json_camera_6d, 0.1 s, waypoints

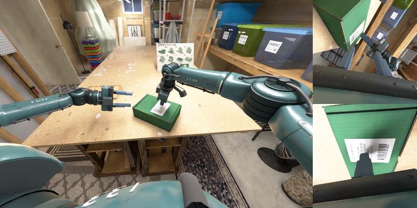R 33 -6 589, -13 61 78, -33 72 -61, 0. L -137 -22 520, 92 4 38, 18 -92 -34, 49. Base. Head 15 39. Camera 477, 0 -77 -64
{"right": {"position": [0.033, -0.006, 0.589], "rotation": [0.934, 0.340, -0.110, -0.333, 0.716, -0.613], "gripper": 0.000}, "left": {"position": [-0.137, -0.022, 0.520], "rotation": [-0.340, -0.387, 0.857, 0.184, -0.921, -0.343], "gripper": 0.049}, "base": [0.000, 0.000, 0.000], "head": [0.263, 0.689]}

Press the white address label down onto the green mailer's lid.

{"right": {"position": [0.029, 0.015, 0.595], "rotation": [0.931, 0.346, -0.118, -0.343, 0.713, -0.611], "gripper": 0.000}, "left": {"position": [-0.161, -0.038, 0.515], "rotation": [-0.345, -0.384, 0.856, 0.184, -0.922, -0.340], "gripper": 0.050}, "base": [0.000, 0.000, 0.000], "head": [0.279, 0.680]}
